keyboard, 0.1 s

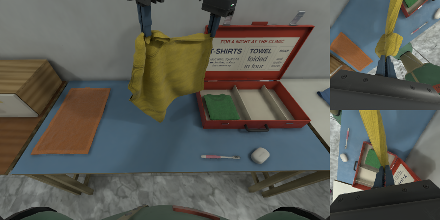R 190 251 613, 0 100 0, -61 1 79, 5. L -53 169 429, 0 100 0, 61 0 -80, 3. Base. Head 0 50. Camera 686, 0 77 64, 100 0 0

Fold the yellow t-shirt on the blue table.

R> d3 w6 q3 z2 L> d13 s5 q3 x3
